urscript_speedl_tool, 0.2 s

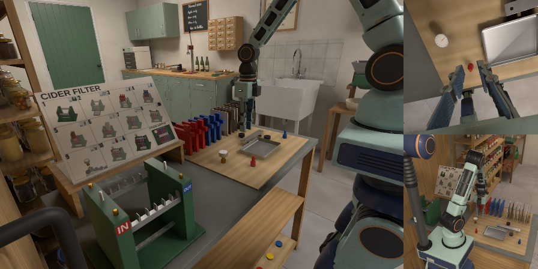R 170 312 841, 0 100 0, 68 0 74, 30. Base. Camera 486, -2 38 93, 100 4 0

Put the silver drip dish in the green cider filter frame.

speedl(in_tool([0.006, 0.113, 0.167, -0.01, 0.01, -0.05]), a=5)
rq_move(200)
set_base([0.000, 0.000, 0.00])
